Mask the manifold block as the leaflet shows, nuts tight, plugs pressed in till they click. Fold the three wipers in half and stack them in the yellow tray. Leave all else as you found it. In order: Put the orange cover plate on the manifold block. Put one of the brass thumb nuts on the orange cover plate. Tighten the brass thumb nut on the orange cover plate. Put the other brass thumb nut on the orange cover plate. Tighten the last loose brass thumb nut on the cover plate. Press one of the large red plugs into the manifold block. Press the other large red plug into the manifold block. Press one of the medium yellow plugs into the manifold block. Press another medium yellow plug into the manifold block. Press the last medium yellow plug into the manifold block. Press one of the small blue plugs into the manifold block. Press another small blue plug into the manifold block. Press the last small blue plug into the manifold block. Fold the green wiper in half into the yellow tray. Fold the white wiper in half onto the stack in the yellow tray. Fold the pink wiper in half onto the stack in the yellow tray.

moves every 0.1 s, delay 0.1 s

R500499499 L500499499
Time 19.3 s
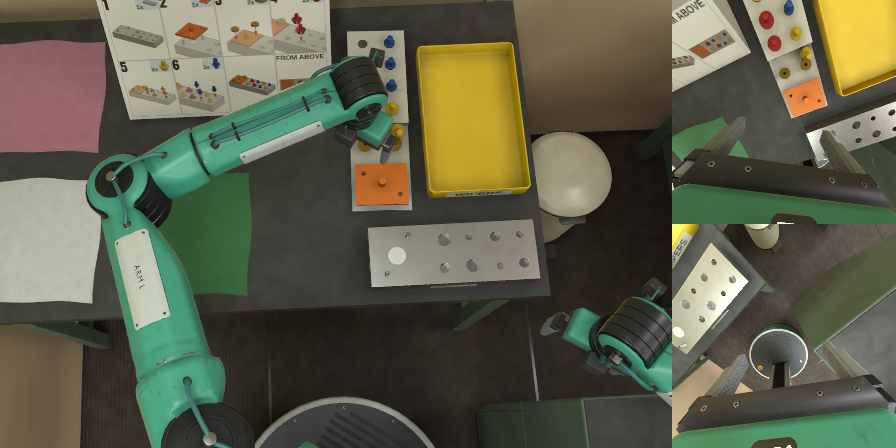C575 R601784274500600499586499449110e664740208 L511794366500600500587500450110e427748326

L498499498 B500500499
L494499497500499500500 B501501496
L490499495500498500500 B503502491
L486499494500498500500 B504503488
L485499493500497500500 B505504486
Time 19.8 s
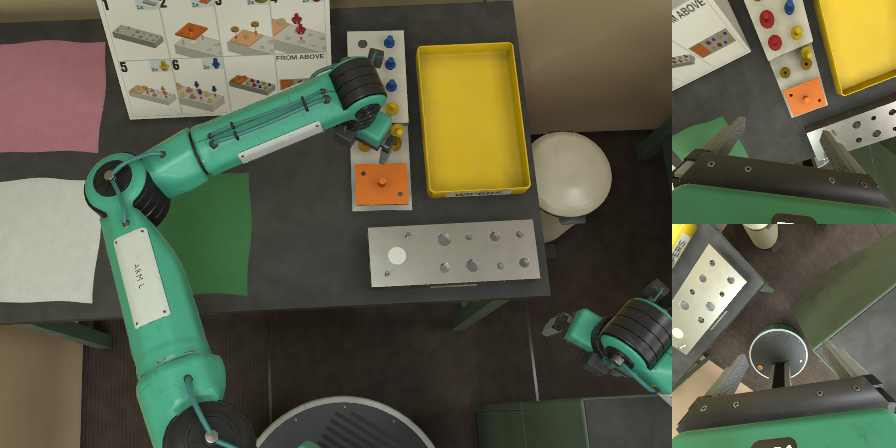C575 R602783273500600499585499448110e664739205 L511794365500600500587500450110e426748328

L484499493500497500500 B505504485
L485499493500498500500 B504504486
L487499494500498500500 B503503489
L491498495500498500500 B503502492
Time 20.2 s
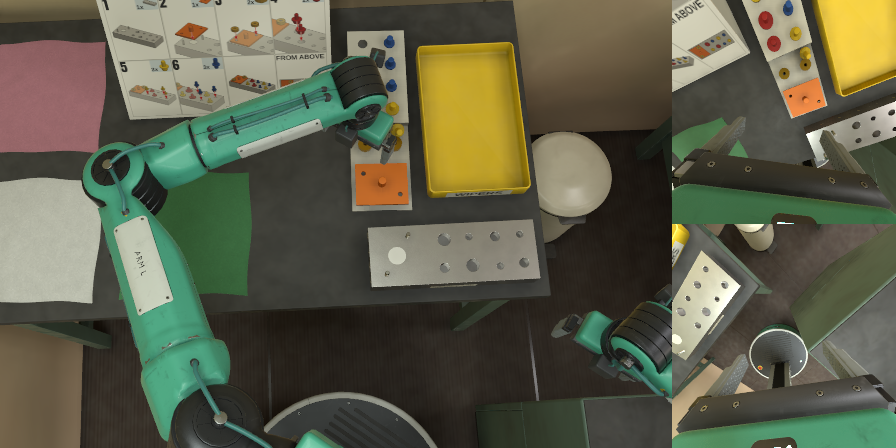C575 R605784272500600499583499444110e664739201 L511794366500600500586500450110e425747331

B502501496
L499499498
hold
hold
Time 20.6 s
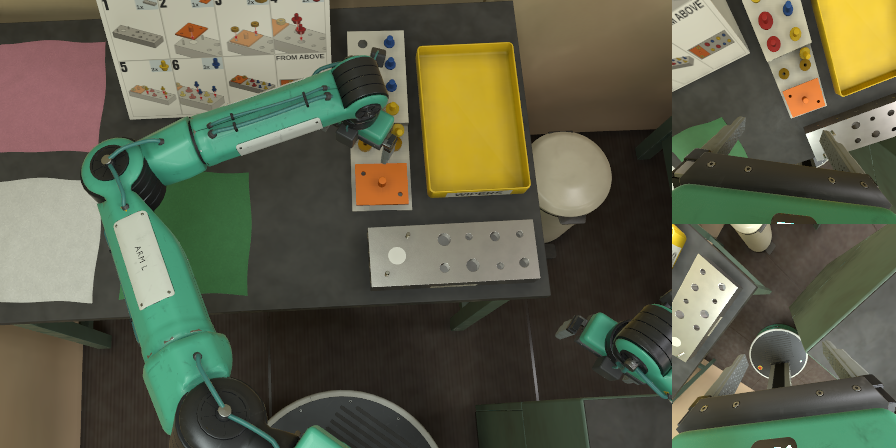C575 R606784272500600499582499443110e664739201 L511794366500600500587500450110e425747331

hold
hold
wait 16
R500499498 L500499498
R500499496 L500499496 B502501500
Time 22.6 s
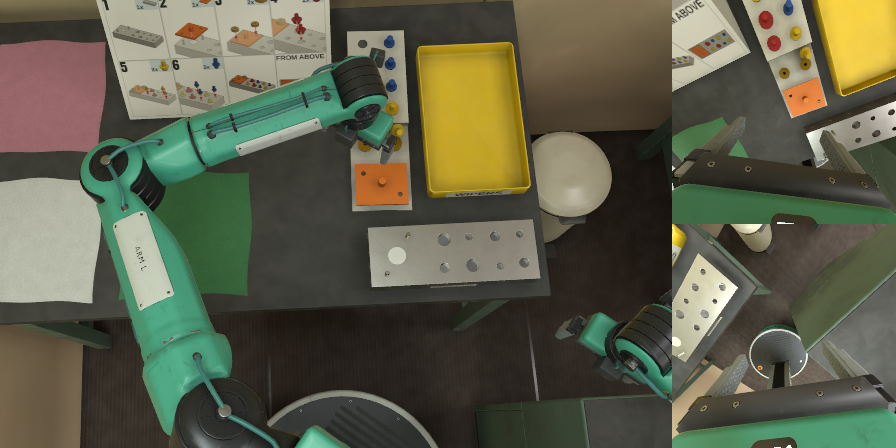C575 R606784272500600499582499443110e664739201 L511794366500600500587500450110e425747331

R501499494 L500499494 B503503500
R501500493 L501499493 B505504500
R500500492 L501499492 B506505500
R501499490 L501499490 B507506500
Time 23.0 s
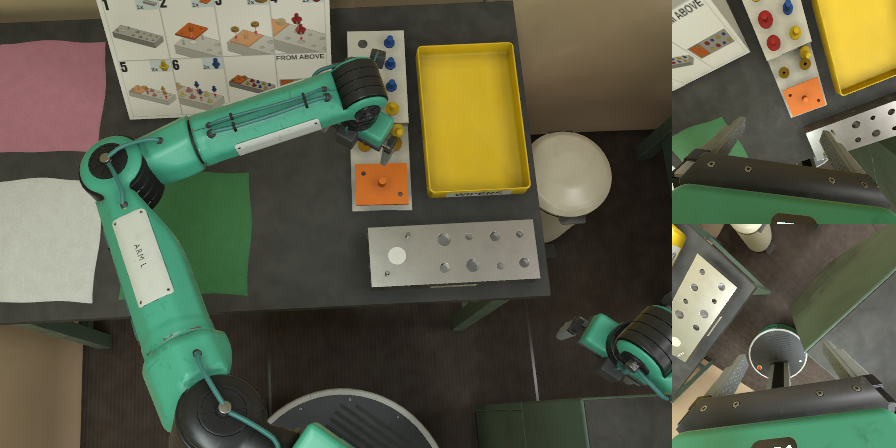C575 R606784271500600499582499443110e665739201 L511793365500600500587500450110e424747334

R501499488 L501499488 B508507500
R501499486 L501499486 B510508500
R501499485 L501499486 B511509500
R502499485 L501499486 B511510500
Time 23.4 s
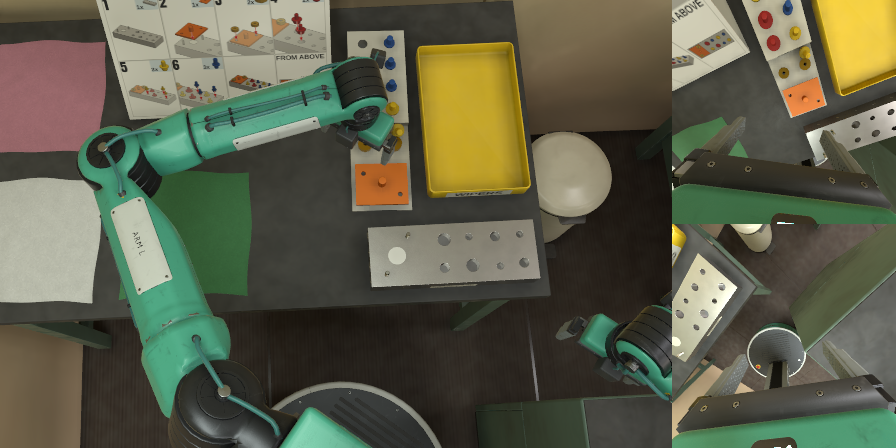C575 R606783271500600499582499443110e665739202 L511793365500600500587500450110e423747339

R502500485 L501499484 B511510500
R502499484 L501499483 B512510500
R501499483 L502499483 B512510500
R502500483 L503499484 B512510500
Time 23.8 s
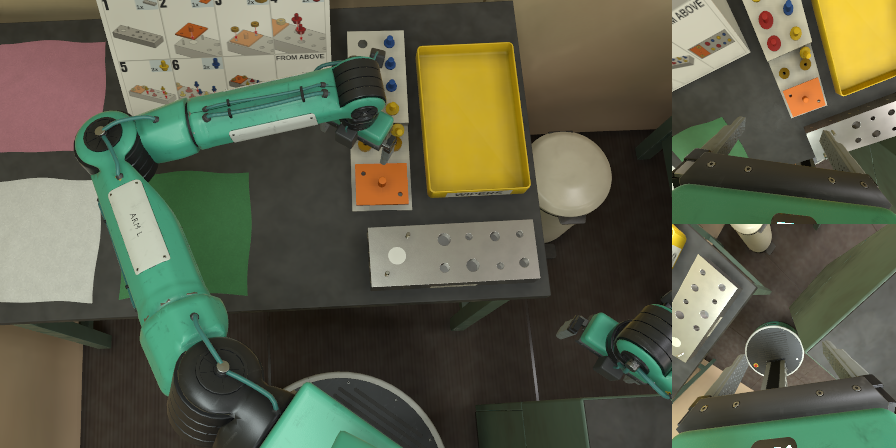C575 R606783272500600499582499443110e666739202 L511793366500600500587500450110e421748345

R502500483 L502499484 B512510499
R502499484 L501499484 B512510499
R501499485 L501499484 B511510500
R501499486 L501499486 B510509500
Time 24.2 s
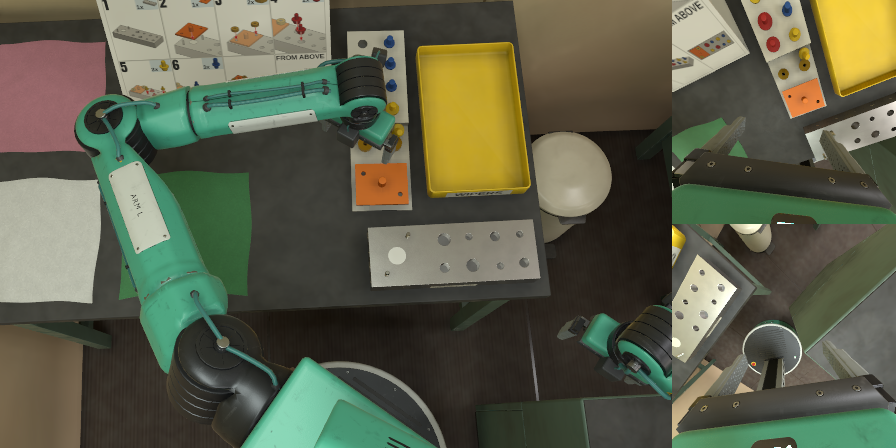C575 R607784272500600499582499443110e666739202 L512793366500600500586500450110e421748351

R501499487 L501499487 B509508500
R502499488 L502499488 B508507500
R501499490 L502499490 B507506500
R501500492 L501499491 B506505500
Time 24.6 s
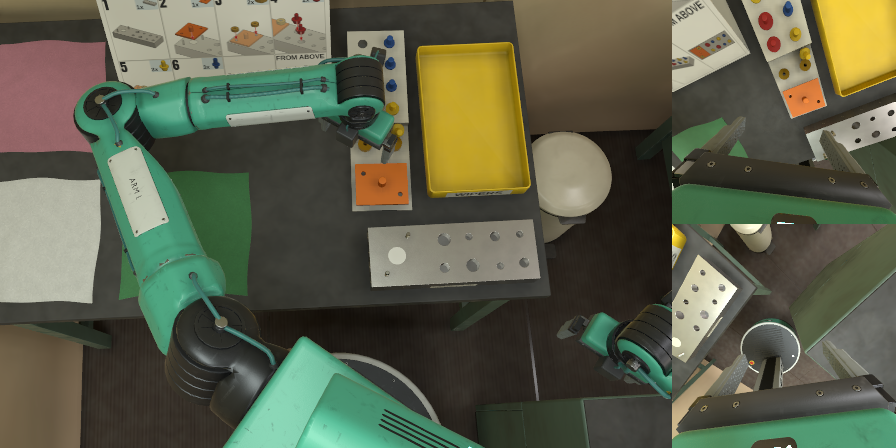C575 R607783272500600499582499443110e666738202 L512793366500600500586500450110e420749356

R501500493 L500499493 B505504500
R500499495 L500499495
B501501500
hold
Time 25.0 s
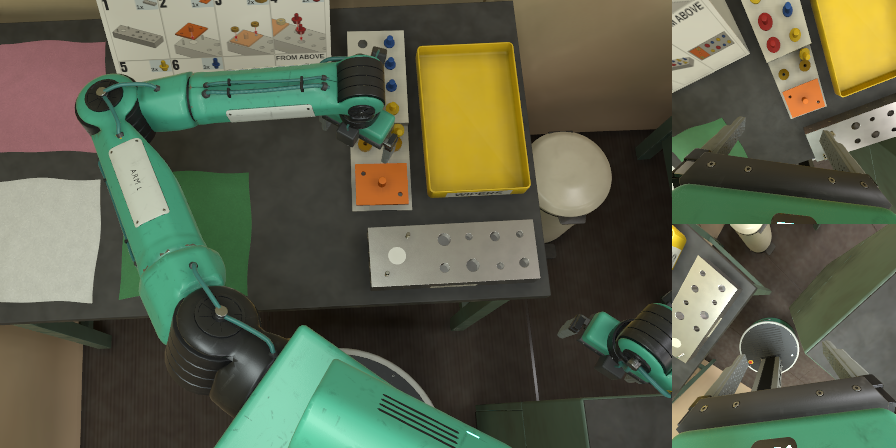C575 R607784272500600499582499443110e666738202 L512794366500600500587500450110e420749358

hold
hold
L503504498500500500460
L507510495500500500460
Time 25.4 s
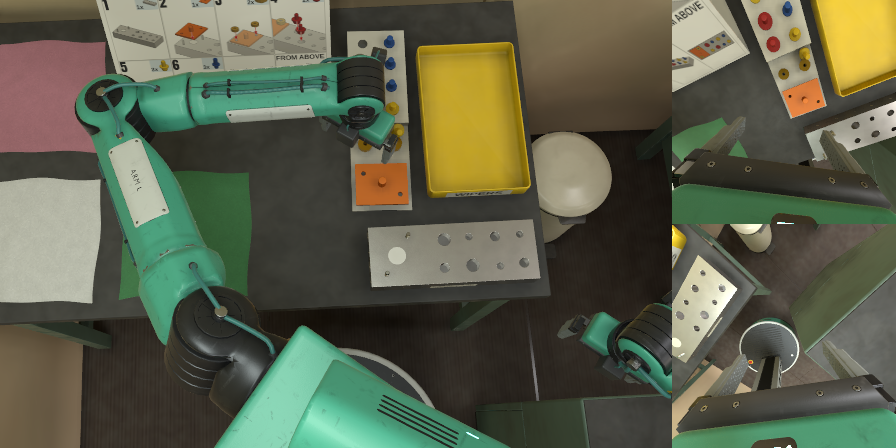C575 R607783272500600499582499443110e666738202 L512794366500600500587500450110e421749358

L512518492500500500460
L517526491500500500460
L521533489500500500470
L522537488
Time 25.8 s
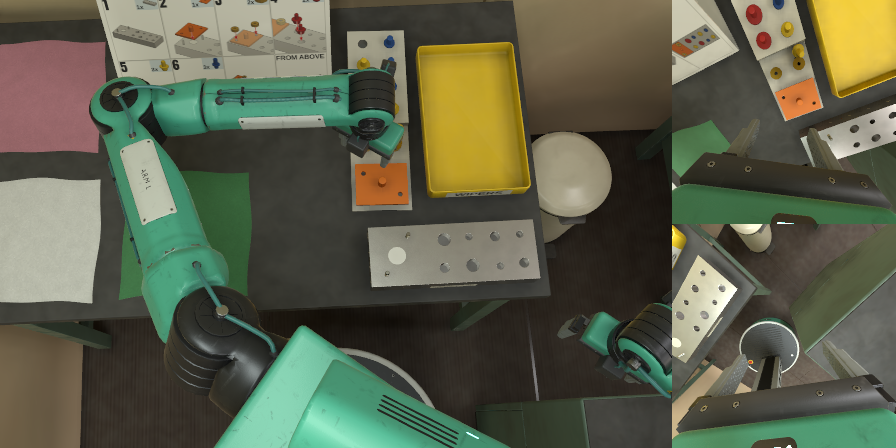C575 R607783272500600499582499443110e666738202 L518803363500600500586500450070e427756359

L518537489
L511533492
L505524496
L502516498
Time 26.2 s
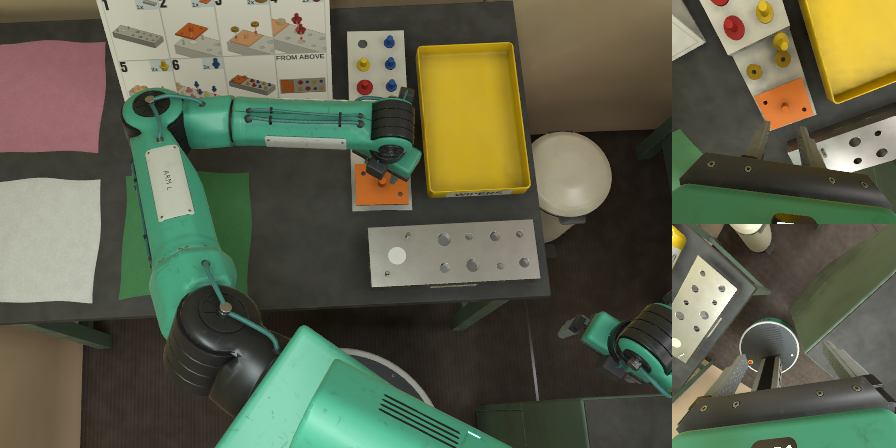C575 R607784272500600499582499443110e666738202 L525819359499600500586500450040e433764358

L501507498500501499500
hold
hold
hold
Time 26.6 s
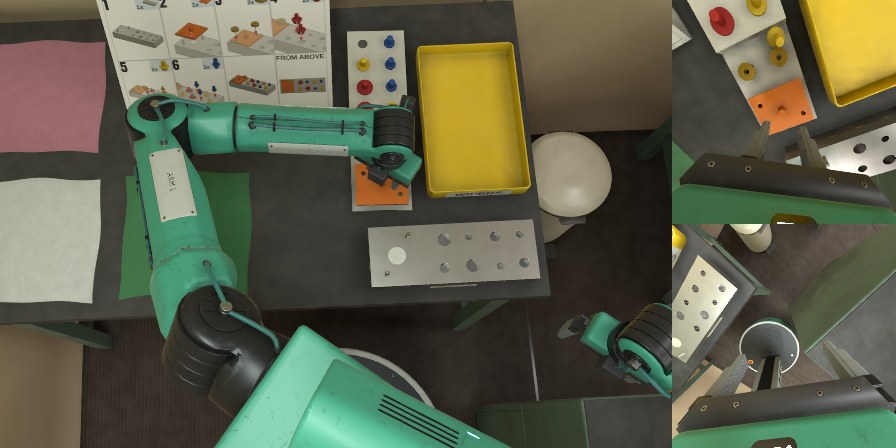C575 R607783272500600499582499443110e666738202 L526822359500600500586500449040e433765358

hold
hold
L499498499
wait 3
L500502500
L500505501
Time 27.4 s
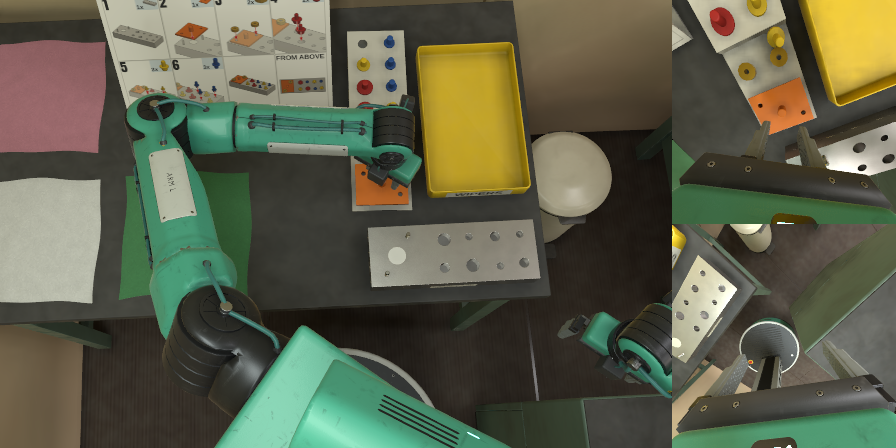C575 R607783272500600499582499443110e666738202 L526822359500600500586500449040e433765358

L499509502
L499513504
L500517504500499500500
L500519503e504504499
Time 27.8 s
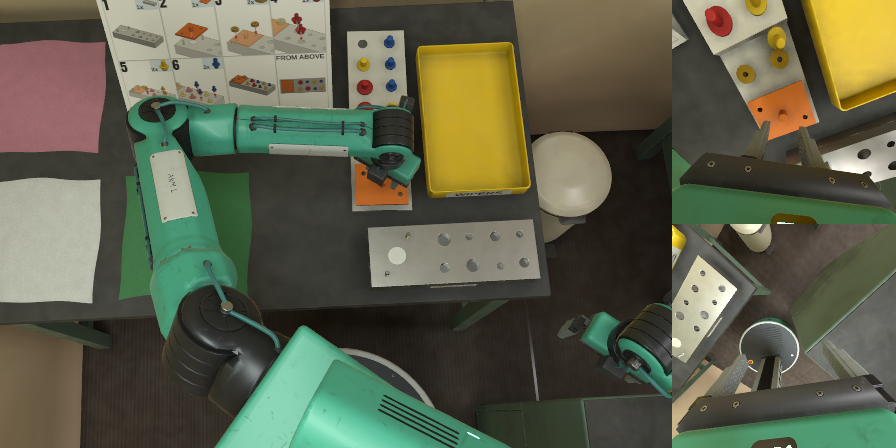C575 R607783272500600499582499443110e666738202 L526827361500600500586500449040e433767357

L499518502
L499515501501500500500
L499511499
L500506499
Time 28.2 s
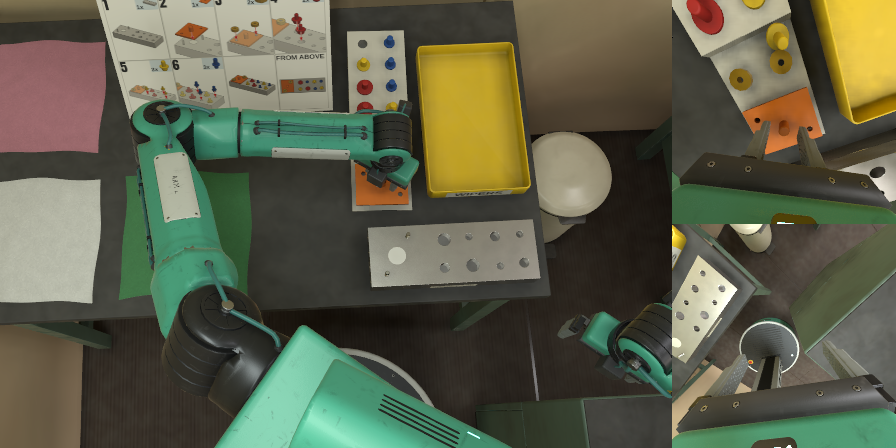C575 R607784272500600499582499443110e666738202 L526835362500600500586500450040e434768356

hold
L499500499
hold
hold
L499499499500500500460
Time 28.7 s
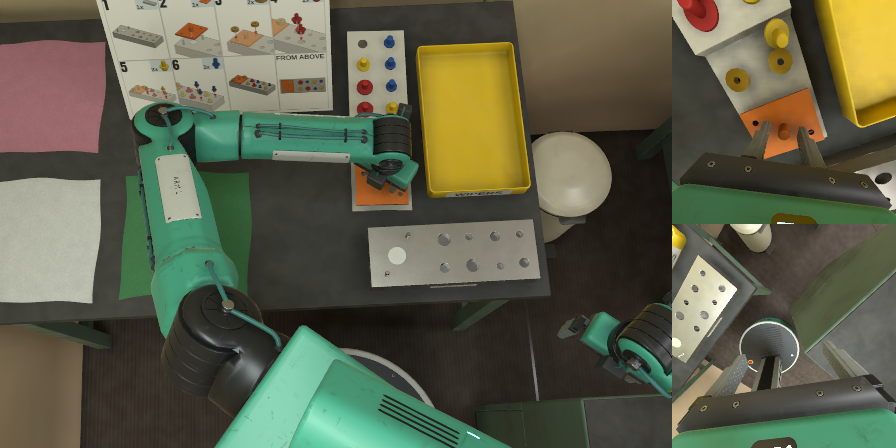C575 R607783272500600499582499443110e666738202 L526836362500600500586500450040e434769356

hold
hold
hold
hold
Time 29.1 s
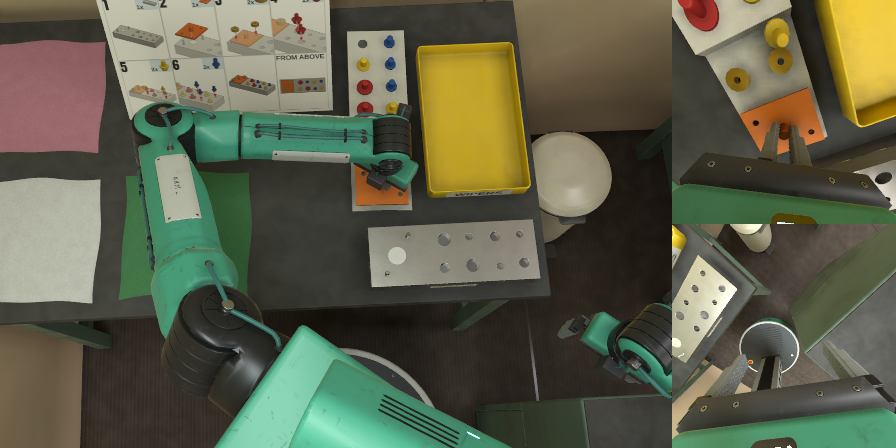C575 R607783272500600499582499443110e666738202 L526836362500600500586500450015e434769356

hold
L500496499500501500500
L500491499500502500500
L500483500500503500500
L499477500500504500500
L499471499500506500500
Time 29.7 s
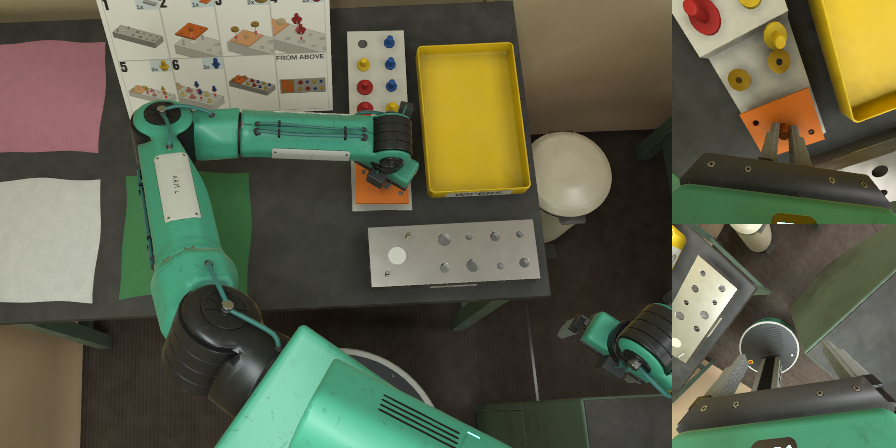C575 R607783272500600499582499443110e666738202 L526831362500600500585500447015e434766357

L500468497500507500500
L501470492500508500500
L501475487500509500500
L502483487500513500500
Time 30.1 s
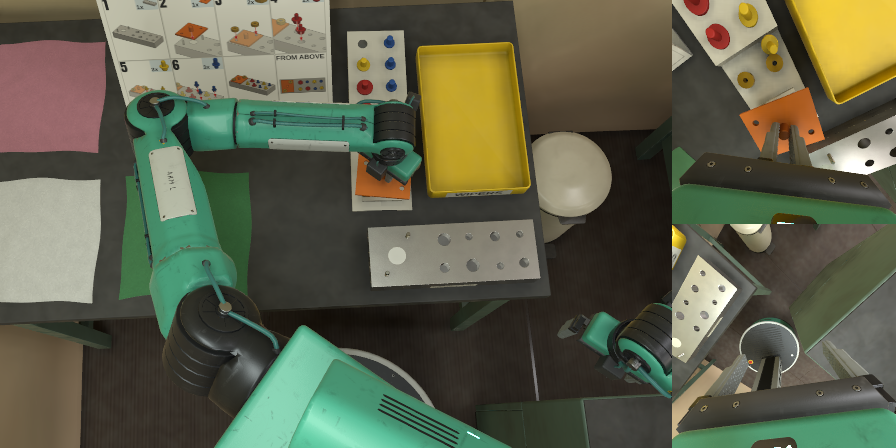C575 R607783272500600499582499443110e666738202 L526819359500600500578500437015e433762359

L501490489500516500500
L501494489500516500500
L502496488500516500500
L502497485500517500500
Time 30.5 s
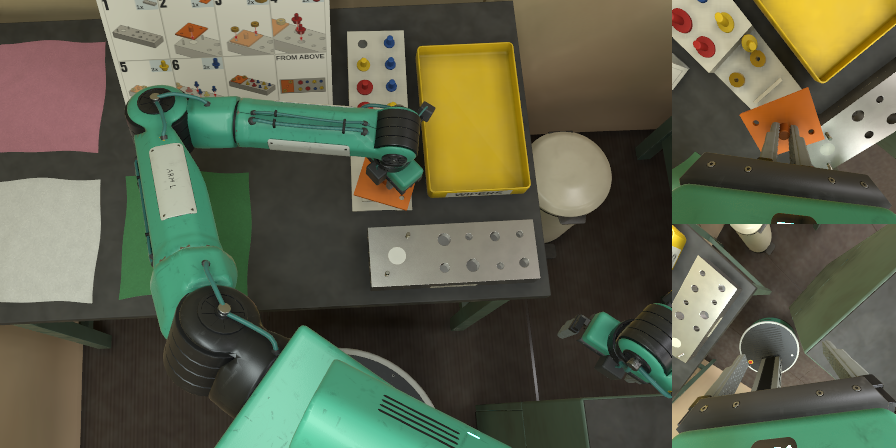C575 R607783272500600499582499443110e666738202 L527814355500600500562500421015e435761360

L502497483500517500500e506497503
L502498483500517500500
L502498483499517500500
L502498483500517500500
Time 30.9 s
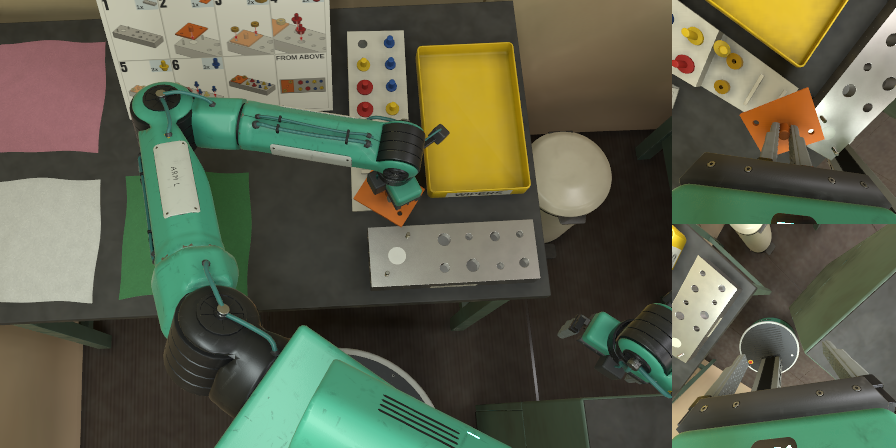C575 R607783272500600499582499443110e666738202 L528814348500600500539500408015e437760361

L502498483500517500500
L502498482500517500500
L502498482500517500500
L502498482500517500500
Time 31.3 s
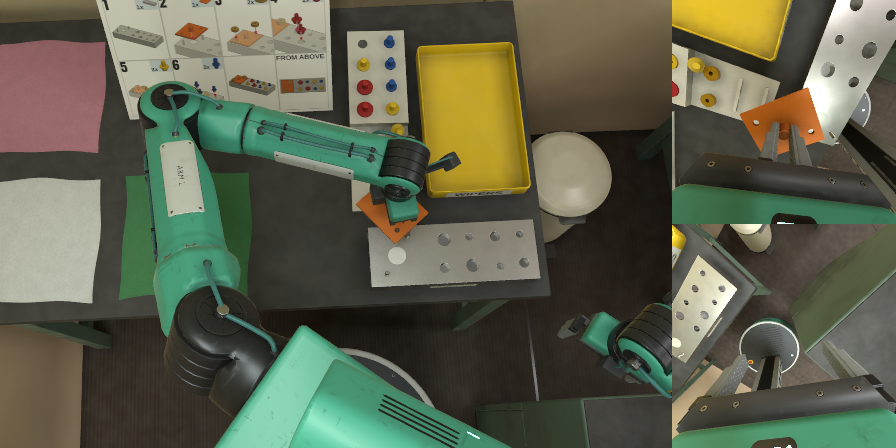C575 R607783272500600499582499443110e666738202 L529813340500600500513500401015e440761361

L502498483500516500500
L503497483500517500500
L503498482500517500500
L502498482500517500500
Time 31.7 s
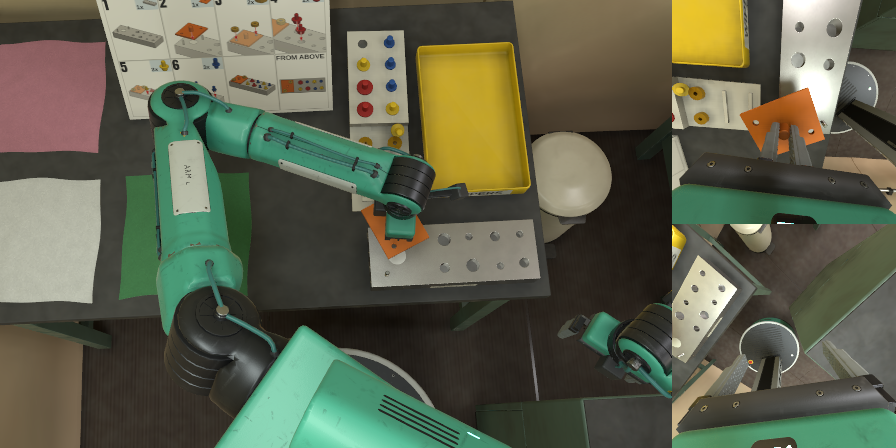C575 R607783272500600499582499443110e666738202 L531813333500600500487500401015e444762362

L502498483500517500500
L502498486499517500500
L501500488499516500500
L500507489500512499500
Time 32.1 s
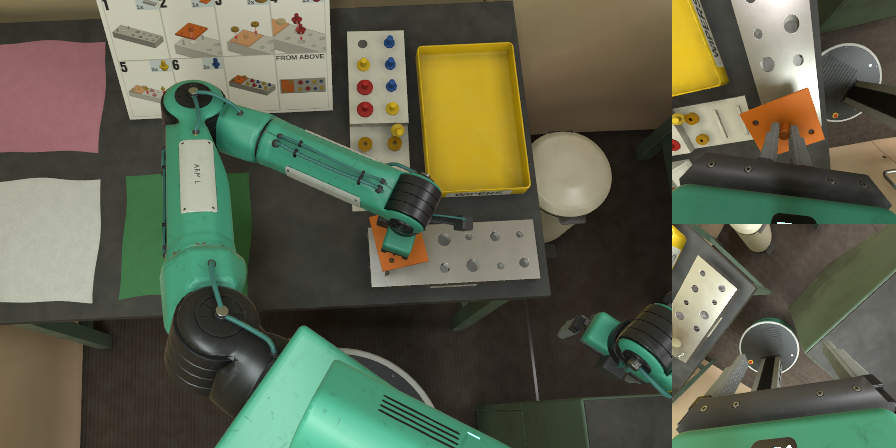C575 R607783272500600499582499443110e666738202 L532812326499600500462499407015e448762362

L500513491500507499500
L500513495500504500500
L500509498500503500500
L499504500
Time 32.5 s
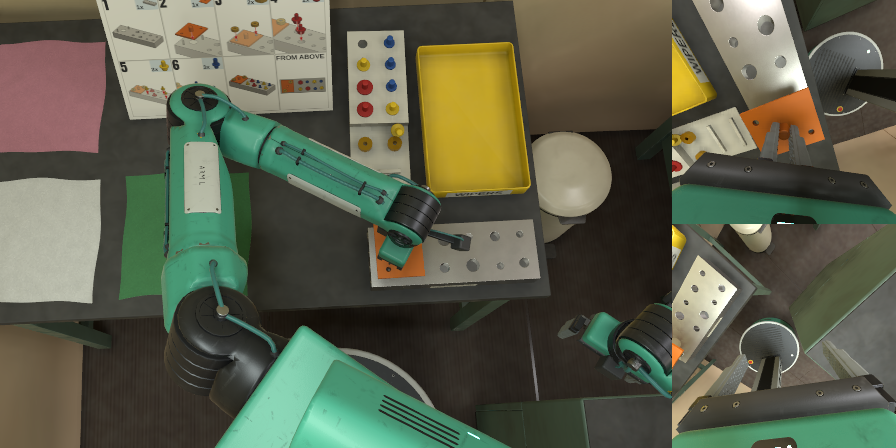C575 R607783272500600499582499443110e666738202 L532818323500600500452500412015e448765361

L499501500
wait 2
L499499499
hold
L499500499
L499502499501500500500
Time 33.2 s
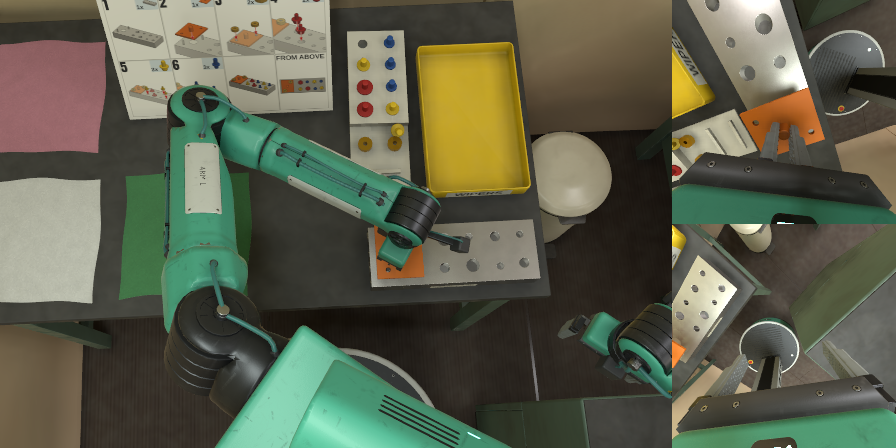C575 R607783272500600499582499443110e666738202 L532818324500600500452500412015e448765361

L500503499
L500504498
L500505499e501499501
L499505499
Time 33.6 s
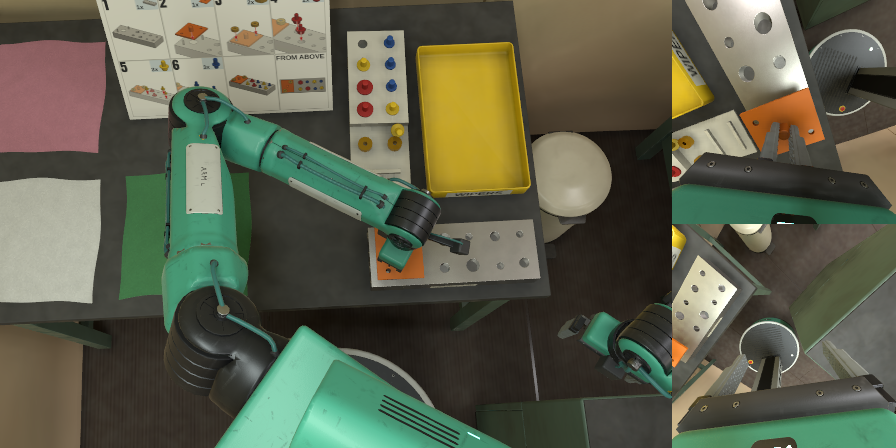C575 R607784272500600499582499443110e666738202 L532820323500600500452500412015e449765361

R499499499 L499504499
L499505499
L499505500
L499505500
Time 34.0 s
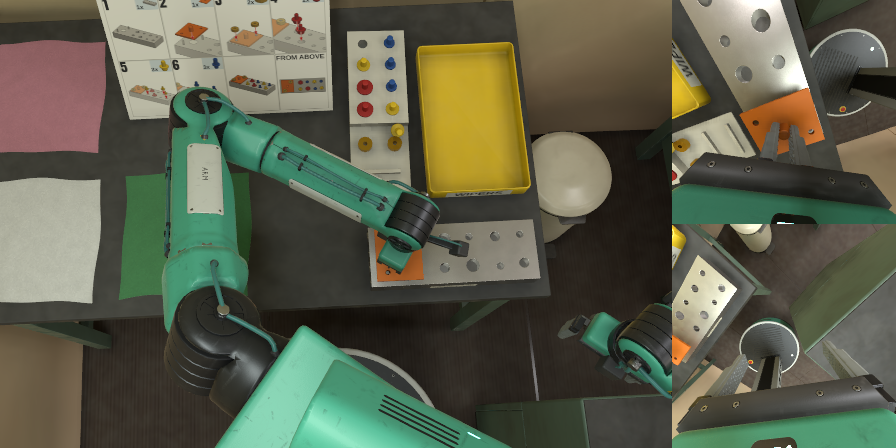C575 R607783272500600499582499443110e666738202 L532823323500600500452500412015e448766361

L499504499
L500504499
L500505499
L499505499
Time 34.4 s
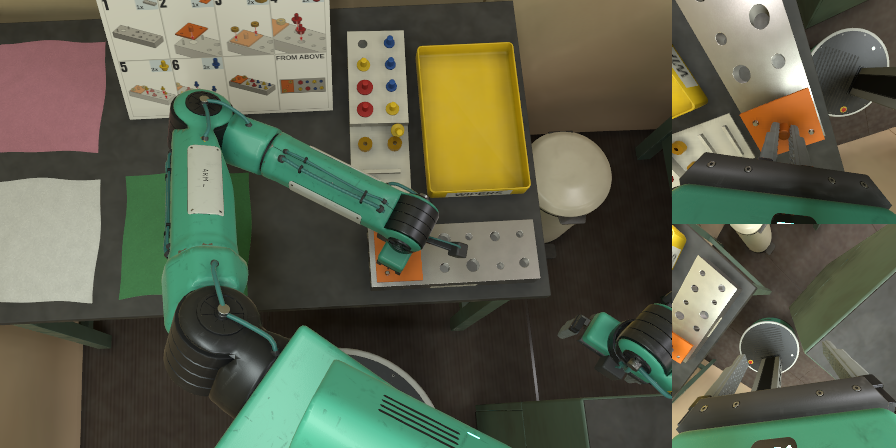C575 R607783272500600499582499443110e666738202 L532825323500600500452500412015e448767360

L499504499
L499505500
L499505500
L499504499
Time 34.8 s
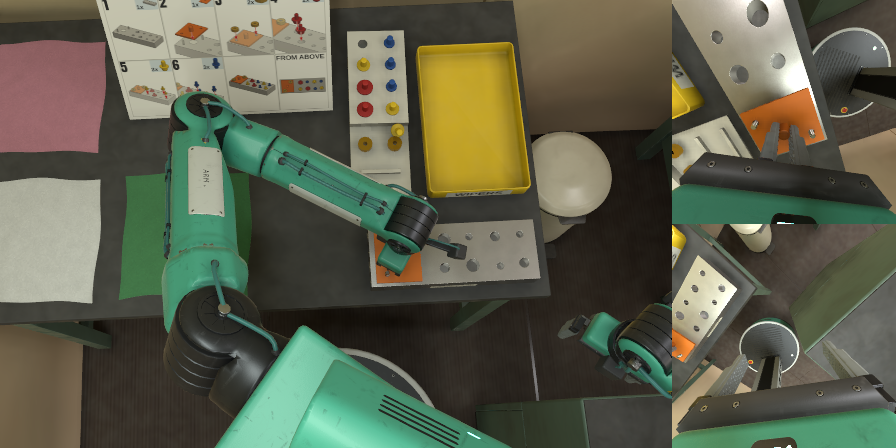C575 R607783272500600499582499443110e666738202 L532828323500600500452500412015e448768360

L499499499
hold
hold
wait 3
L500499500500500500529
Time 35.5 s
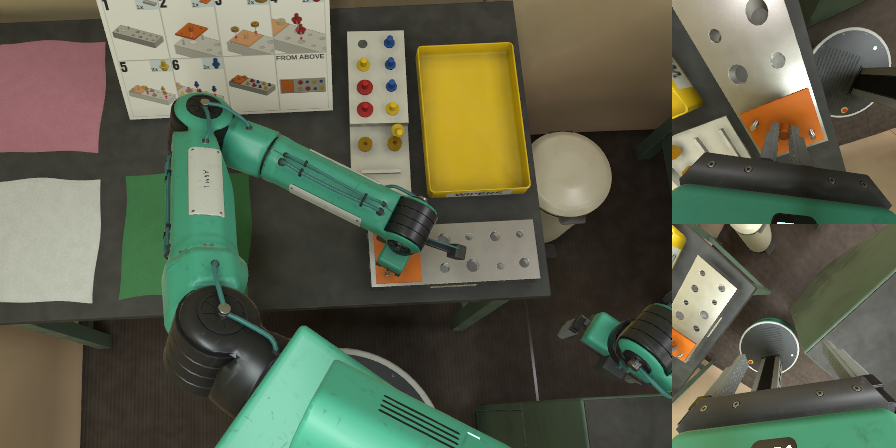C575 R607783272500600499582499443110e666738202 L532828323500600500452500412015e448768360

hold
hold
hold
hold
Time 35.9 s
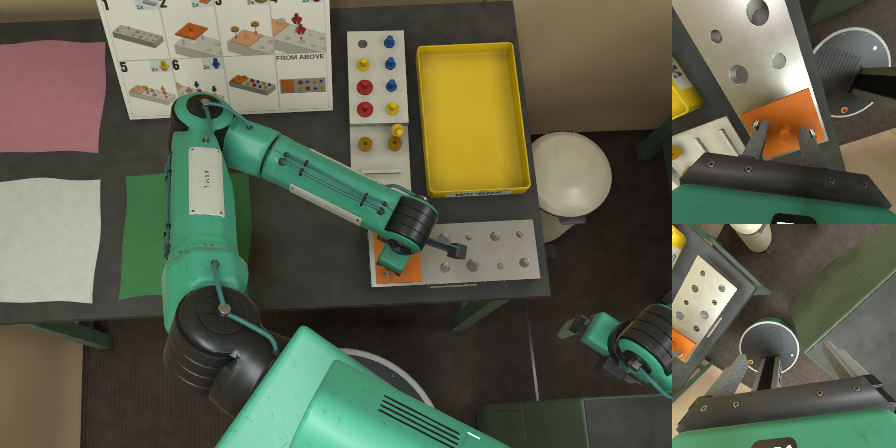C575 R607783272500600499582499443110e666738202 L532828323500600500452500412044e448768360

hold
L499494499
L499488499
L498478500
L497472503
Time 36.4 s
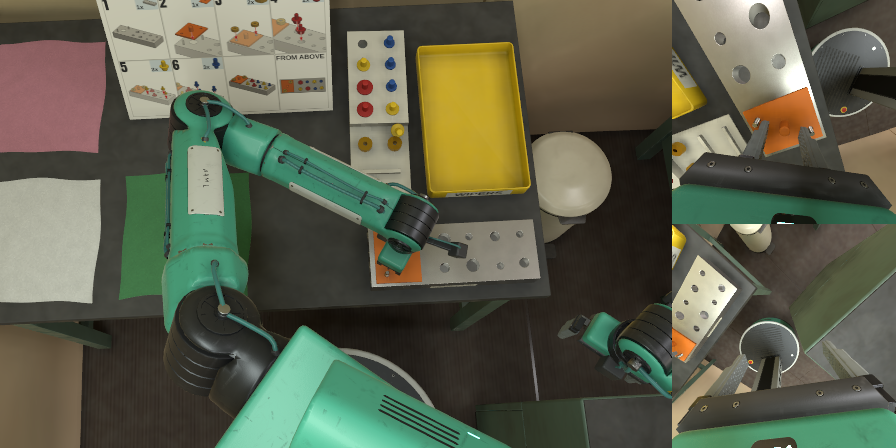C575 R607783272500600499582499443110e666738202 L532823323500600500452500412044e448766361

L494475516
L491484530
L489493539
L488500543
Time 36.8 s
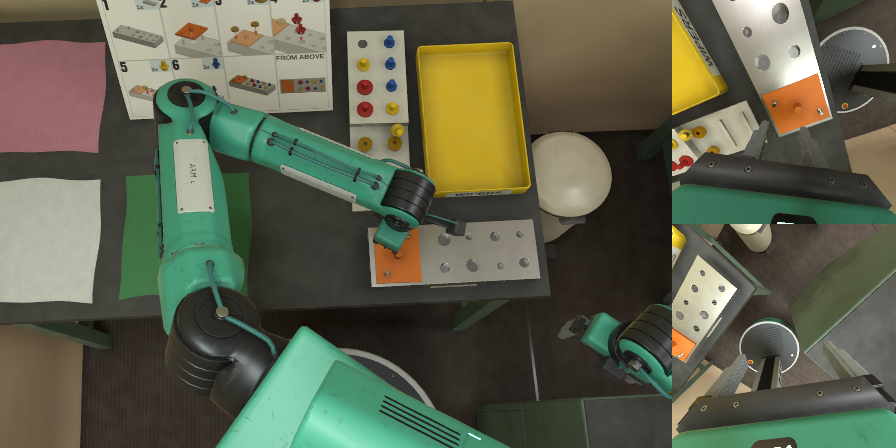C575 R607783272500600499582499443110e666738202 L529815335500600500452500412044e441759362

L488503544
L489502543
L489502543
L489503543
